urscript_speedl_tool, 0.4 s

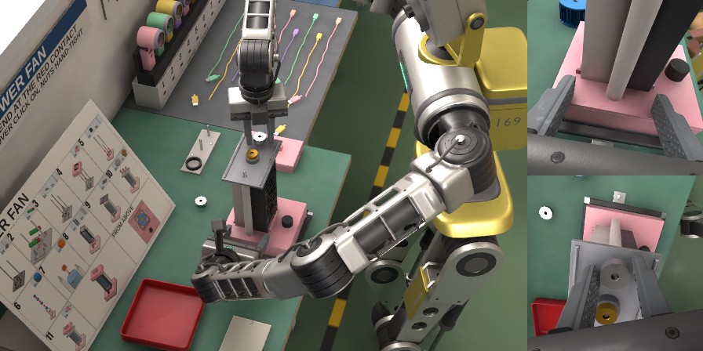R -54 1214 1199, 0 100 0, 100 0 10, 32. L -89 1399 1094, 29 41 86, 95 0 -32, 73. Base. Camera 1459, -3 74 67, 100 4 0

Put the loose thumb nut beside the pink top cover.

speedl(in_tool([0.000, -0.001, 0.000, 0.00, 0.00, -1.56]), a=5) # right
rq_move(255) # right
speedl(in_tool([0.000, 0.000, 0.000, 0.00, 0.00, 0.00]), a=5) # left
rq_move(86) # left
set_base([0.000, 0.000, 0.000])
